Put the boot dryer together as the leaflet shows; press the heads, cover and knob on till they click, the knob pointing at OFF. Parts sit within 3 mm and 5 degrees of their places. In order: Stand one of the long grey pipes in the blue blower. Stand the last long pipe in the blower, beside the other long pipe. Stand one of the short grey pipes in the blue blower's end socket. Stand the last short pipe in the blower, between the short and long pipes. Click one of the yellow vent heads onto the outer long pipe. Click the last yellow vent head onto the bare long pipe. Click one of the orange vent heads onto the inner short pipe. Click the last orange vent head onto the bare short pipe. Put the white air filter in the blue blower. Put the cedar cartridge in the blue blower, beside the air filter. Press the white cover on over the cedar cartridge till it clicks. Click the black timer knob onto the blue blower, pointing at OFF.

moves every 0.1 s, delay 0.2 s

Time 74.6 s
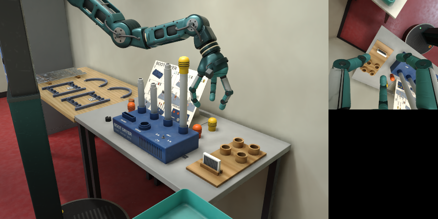C523 R537588470499600501430499571070t500456653i538522652m463521653e467539512

hold
hold
B500500495
B500500481
R500500499 B500500463
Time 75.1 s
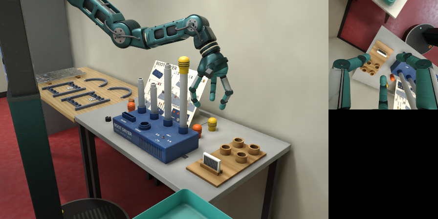C523 R537588470499600500430499571070t500456653i538522652m463521653e467540512

B500500447
R499500497 B500500437
B500500434
B500500437
B500500446
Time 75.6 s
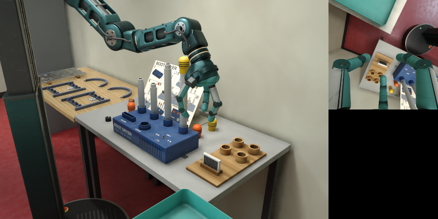C523 R522588442499600501445499584070t500456653i538522652m463521653e461539497

B500500460
B500500479
R501500502 B503500497
R502500502 B510500514
B521501529
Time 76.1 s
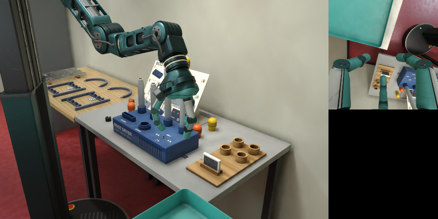C523 R509588426500600501456499590070t500456653i538522652m463521653e456539488

R505501502 B533501543
B542502553
R506502503 B550503562
R503501503500499500500 B555504570
B558504572
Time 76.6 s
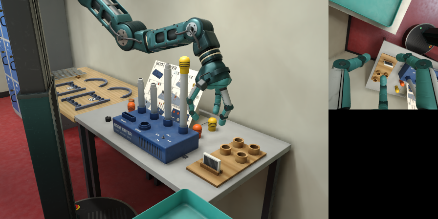C523 R545588452500600501441499581070t500456653i538522652m463521653e481539504

B558504573
B556504570
B552504566
B547503558
B539502547
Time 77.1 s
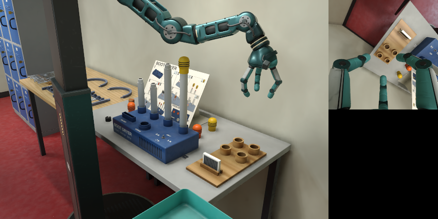C523 R591588505499600501421499562070t500456653i538522652m463521653e515540538

B529501535
R497498497 B517501522
hold
R496498495
hold
